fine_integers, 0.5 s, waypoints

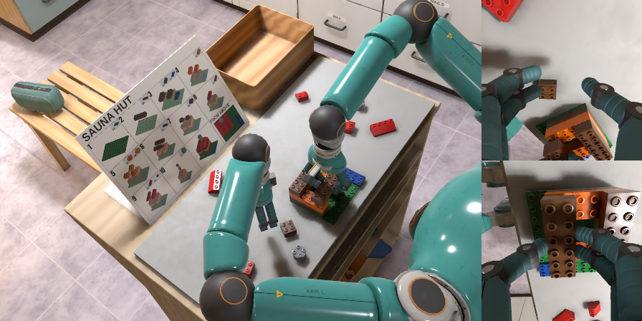R 395 26 953, 1 -3 -100, 100 4 1, 25, tips 0 -22 145, 12 20 146, -12 21 146. L 474 180 960, 0 0 -100, 85 -53 0, 43, tips 0 31 145, 12 -29 146, -12 -30 147. Base. Camera 46 583 1951, 45 -40 -80, -77 -63 -13
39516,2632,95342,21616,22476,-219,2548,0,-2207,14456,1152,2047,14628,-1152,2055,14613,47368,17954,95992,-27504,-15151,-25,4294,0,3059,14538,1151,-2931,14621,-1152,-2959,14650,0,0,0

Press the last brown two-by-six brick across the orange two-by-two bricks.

39416,2650,94577,21477,22317,37,1051,0,247,13371,1152,148,13927,-1151,185,13923,47369,17957,95983,-27483,-15175,-33,4298,0,3019,14546,1152,-2890,14634,-1151,-2891,14640,-9,18,0
